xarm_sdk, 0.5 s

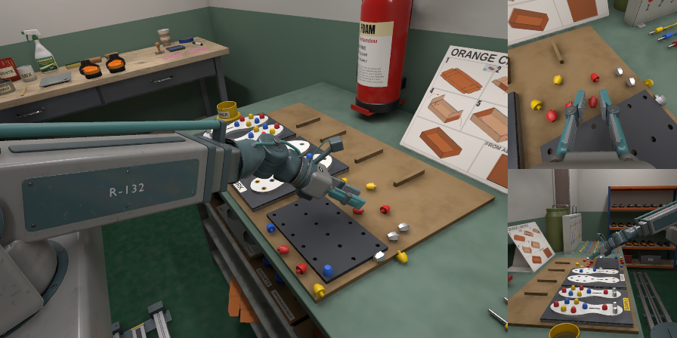R 650 72 62, 74 -34 -58, -41 -91 0, 24. Base. Camera 252 -359 525, 31 78 -54, 89 -44 -12
arm.set_servo_cartesian([649.7, 72.5, 62.0, 180.0, -54.2, -24.5])
arm.set_gripper_position(213)
base.move(0.0, 0.0, 0.0)

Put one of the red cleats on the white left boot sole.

arm.set_servo_cartesian([650.5, 72.5, 38.3, 180.0, -54.1, -24.6])
